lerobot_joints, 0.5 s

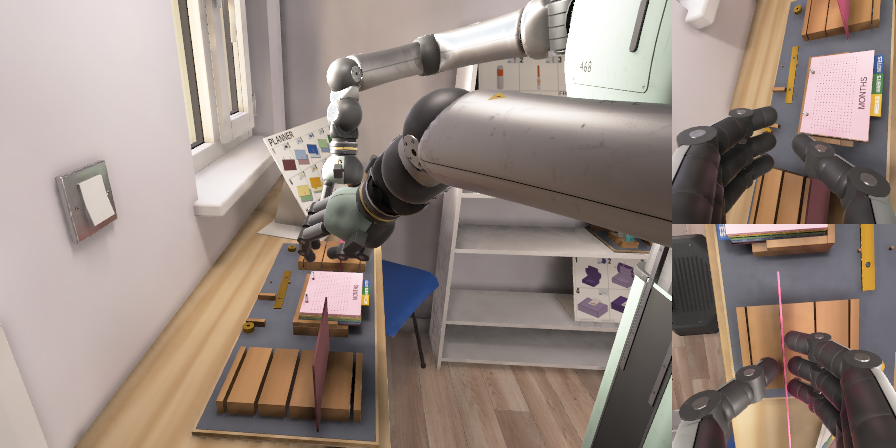R joints 76 48 -88 99 -73 -3 139, 521 -207 109, 1 22 -98, 100 0 1, 6, tips 0 -13 144, 23 9 146, 0 11 146, -23 9 147. L joints 52 59 -68 124 -40 -23 127, 528 94 189, 48 -56 -68, -85 -10 -52, 12, tips 0 16 145, 23 -14 146, 0 -14 146, -23 -15 146. Torso joints 861. Base. Camera 473 642 455, 7 -92 -38, -100 -7 0
{"right_j1.pos": 75.6, "right_j2.pos": 48.1, "right_j3.pos": -87.8, "right_j4.pos": 98.6, "right_j5.pos": -73.0, "right_j6.pos": -3.1, "right_j7.pos": 138.5, "right_grip.pos": 5, "right_thumb_x.pos": 0.0, "right_thumb_y.pos": -13.3, "right_thumb_z.pos": 144.2, "right_index_x.pos": 23.0, "right_index_y.pos": 9.4, "right_index_z.pos": 146.3, "right_middle_x.pos": 0.0, "right_middle_y.pos": 10.8, "right_middle_z.pos": 146.0, "right_ring_x.pos": -23.0, "right_ring_y.pos": 8.8, "right_ring_z.pos": 146.5, "left_j1.pos": 51.8, "left_j2.pos": 58.9, "left_j3.pos": -67.5, "left_j4.pos": 124.1, "left_j5.pos": -40.0, "left_j6.pos": -23.3, "left_j7.pos": 126.5, "left_grip.pos": 10, "left_thumb_x.pos": 0.0, "left_thumb_y.pos": 15.7, "left_thumb_z.pos": 145.1, "left_index_x.pos": 23.0, "left_index_y.pos": -14.5, "left_index_z.pos": 146.2, "left_middle_x.pos": 0.0, "left_middle_y.pos": -14.1, "left_middle_z.pos": 146.1, "left_ring_x.pos": -23.0, "left_ring_y.pos": -14.7, "left_ring_z.pos": 146.5, "t1.pos": 860.6, "forward.pos": 0.0, "left.pos": 0.0, "turn_left.pos": 0.0}

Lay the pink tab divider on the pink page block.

{"right_j1.pos": 80.7, "right_j2.pos": 50.3, "right_j3.pos": -88.7, "right_j4.pos": 101.7, "right_j5.pos": -73.1, "right_j6.pos": 2.6, "right_j7.pos": 140.7, "right_grip.pos": 0, "right_thumb_x.pos": 0.0, "right_thumb_y.pos": -12.4, "right_thumb_z.pos": 144.5, "right_index_x.pos": 23.0, "right_index_y.pos": 6.5, "right_index_z.pos": 145.5, "right_middle_x.pos": 0.0, "right_middle_y.pos": 8.9, "right_middle_z.pos": 146.3, "right_ring_x.pos": -23.0, "right_ring_y.pos": 3.8, "right_ring_z.pos": 146.5, "left_j1.pos": 67.7, "left_j2.pos": 51.4, "left_j3.pos": -65.4, "left_j4.pos": 96.1, "left_j5.pos": -65.2, "left_j6.pos": 16.2, "left_j7.pos": 132.1, "left_grip.pos": 10, "left_thumb_x.pos": 0.0, "left_thumb_y.pos": 15.7, "left_thumb_z.pos": 145.2, "left_index_x.pos": 23.0, "left_index_y.pos": -14.5, "left_index_z.pos": 146.1, "left_middle_x.pos": 0.0, "left_middle_y.pos": -14.2, "left_middle_z.pos": 146.1, "left_ring_x.pos": -23.0, "left_ring_y.pos": -14.7, "left_ring_z.pos": 146.4, "t1.pos": 862.4, "forward.pos": 0.1, "left.pos": 0.1, "turn_left.pos": 0.0}
